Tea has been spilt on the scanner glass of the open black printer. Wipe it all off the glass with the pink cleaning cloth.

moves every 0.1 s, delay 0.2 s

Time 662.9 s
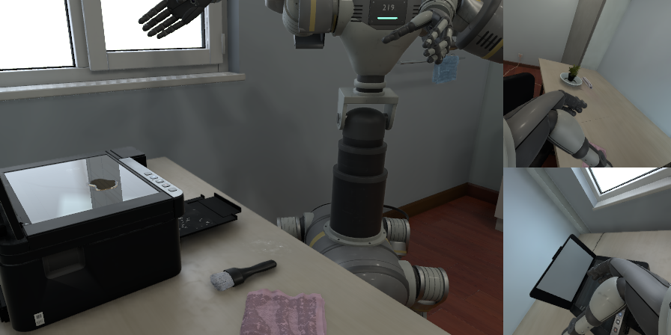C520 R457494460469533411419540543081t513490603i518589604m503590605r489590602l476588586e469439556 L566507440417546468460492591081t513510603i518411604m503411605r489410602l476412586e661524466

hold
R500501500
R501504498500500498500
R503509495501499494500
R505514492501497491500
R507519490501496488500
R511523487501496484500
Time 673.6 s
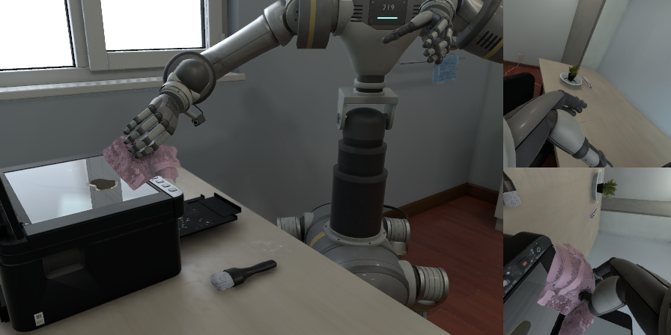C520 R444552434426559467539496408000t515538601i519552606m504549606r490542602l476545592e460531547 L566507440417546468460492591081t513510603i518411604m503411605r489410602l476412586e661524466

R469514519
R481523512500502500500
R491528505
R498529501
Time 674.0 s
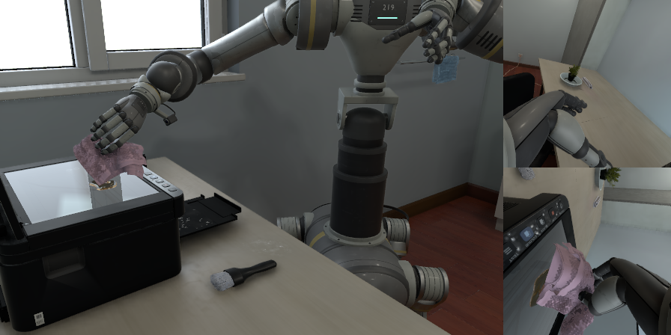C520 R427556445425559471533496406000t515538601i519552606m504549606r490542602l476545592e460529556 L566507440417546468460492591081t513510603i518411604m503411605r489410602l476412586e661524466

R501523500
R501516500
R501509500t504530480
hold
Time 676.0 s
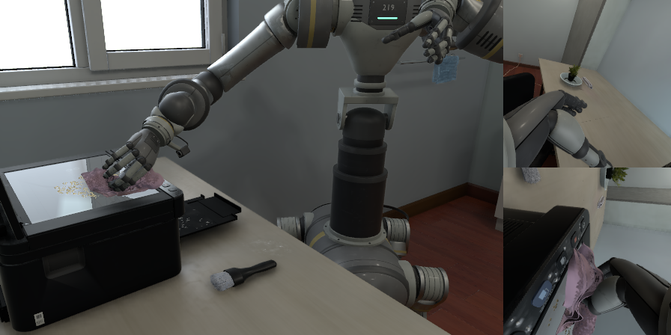C520 R437569433424559472532496405000t516538602i520551606m507549606r490541602l476544592e467543545 L566507440417546468460492591081t513510603i518411604m503411605r489410602l476412586e661524466

R488501533
R479501535
R475500535
R473500534
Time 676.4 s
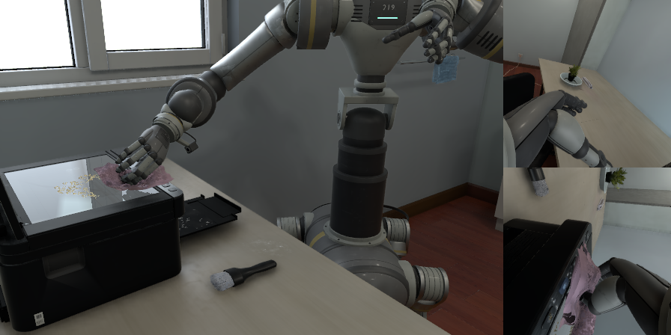C520 R438569443424559472532496405000t516538601i520551606m507549606r490541602l476544592e468542555 L566507440417546468460492591081t513510603i518411604m503411605r489410602l476412586e661524466

R473501534
R473501534
R473500534
R473500534
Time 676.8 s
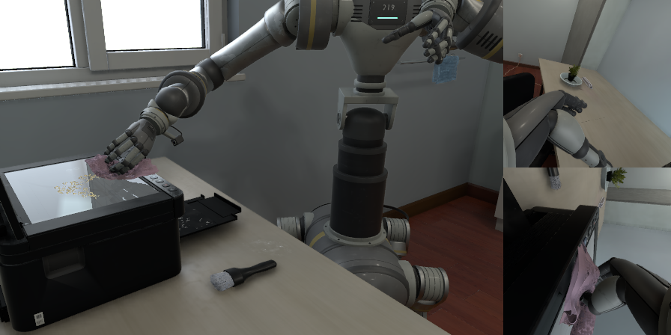C520 R427569458424559471532496406000t516538601i520551606m507549606r490541602l476544592e467534568 L566507440417546468460492591081t513510603i518411604m503411605r489410602l476412586e661524466

R473501534
R474500533
R475500527
R477500513
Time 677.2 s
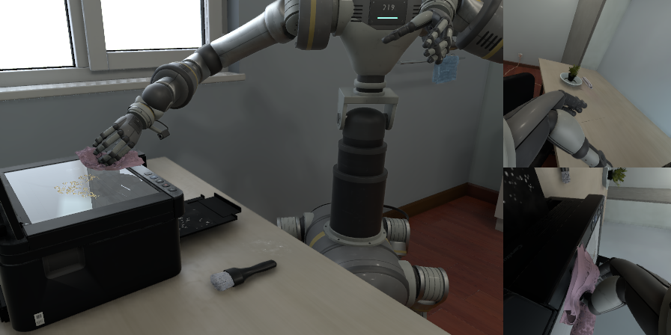C520 R416569472424559471532496406000t516538601i520551606m507549606r490541602l476544592e466523577 L566507440417546468460492591081t513510603i518411604m503411605r489410602l476412586e661524466

R480500496
R483501478
R485501466
R487501461
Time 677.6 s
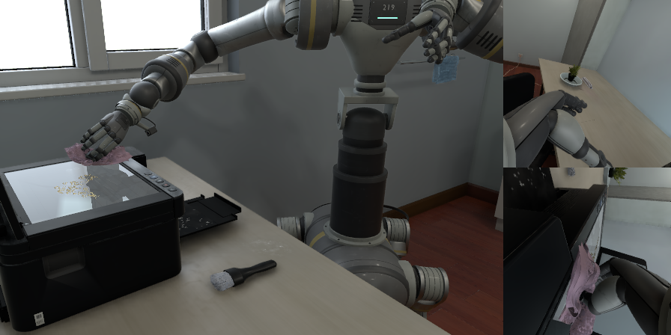C520 R407569478424559472532496405000t516538601i520551606m507549606r490541602l476544592e463515577 L566507441417546468460492591081t513510603i518411604m503411605r489410602l476412586e661524466

R492500461
R502500462
R512500463
R520500465
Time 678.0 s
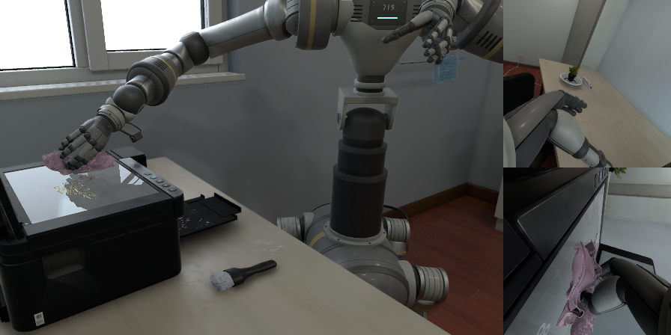C520 R402569462424559472532496405000t516538601i520551606m507549606r490541602l476544592e457516562 L566507440417546468460492591081t513510603i518411604m503411605r489410602l476412586e661524466

R524501466
R525501467e506522479
R525500467e507522477
R525501467
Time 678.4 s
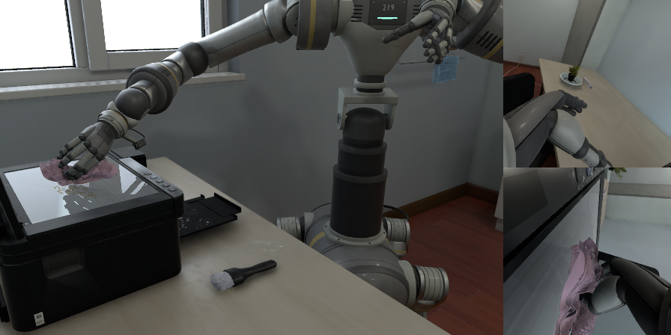C520 R410569446424559472532496405000t516538602i520551606m507549606r490541602l476544592e457524552 L566507440417546468460492591081t513510603i518411604m503411605r489410602l476412586e661524466

R525501467
R525500468500500500500
R523496470
R520487475
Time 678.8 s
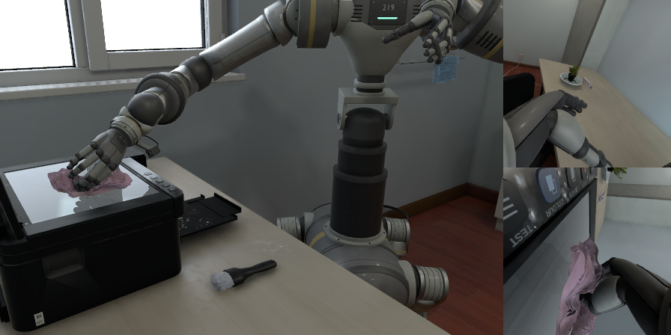C520 R421569432424559472532496405000t516538602i520551606m507549606r490541602l476544592e460533542 L566507440417546468460492591081t513510603i518411604m503411605r489410602l476412586e661524466

R520476479
R524467480
R529466477500498500500
R535476473500496500500
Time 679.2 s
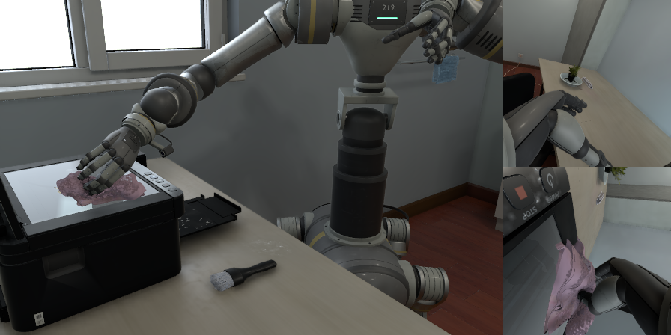C520 R430564421424559472532497405000t516538602i520551606m507549606r490541602l476544592e463536532 L566507440417546468460492591081t513510603i518411604m503411605r489410602l476412586e661524466

R541488473500494499500
R546498476500493499500
R549505481500493499500
R551510485500493499500
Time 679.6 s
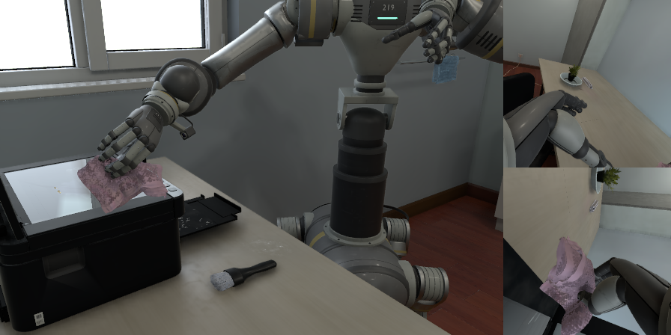C520 R446553409426559468537496407000t516538602i520551606m507549606r490541602l476544592e465537522 L566507440417546468460492591081t513510603i518411604m503411605r489410602l476412586e661524466

R549513489500494500500
R546513491501495500500
R538511493501495499500
R526507495500496500500
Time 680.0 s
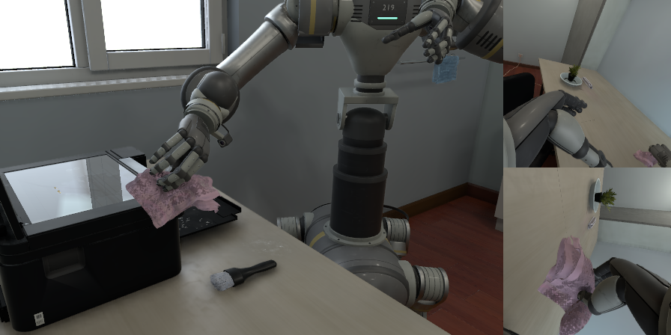C520 R468557402430560461546496411000t516538601i520551606m507549606r490541602l476544592e472543515 L566507440417546468460492591081t513510603i518411604m503411605r489410602l476412586e661524466

R515505497500498500500
hold
R501501500
hold
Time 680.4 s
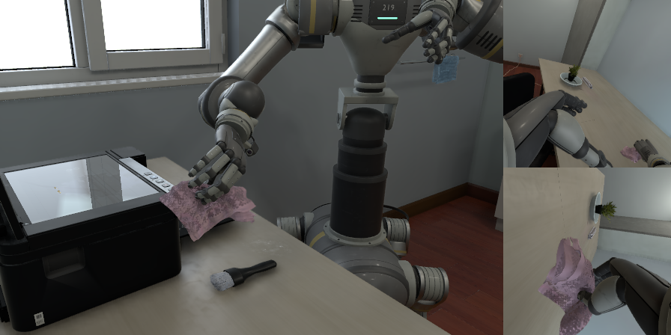C520 R480560400432560458551497414000t516538601i520551606m507549606r490541602l476544592e477547512 L566507440417546468460492591081t513510603i518411604m503411605r489410602l476412586e661524466

hold
hold
hold
hold
